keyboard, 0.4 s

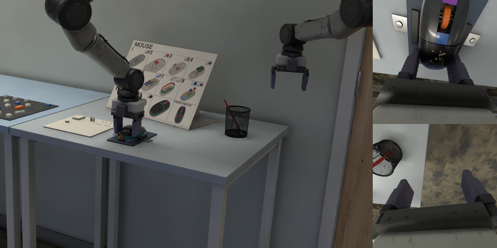R 370 345 1792, 0 100 0, 100 0 -8, 94. L -162 505 1678, 0 100 0, 91 0 -41, 55. Base. Camera 542, 2 27 96, 100 -6 0

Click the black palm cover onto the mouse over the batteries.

L> f9 x10
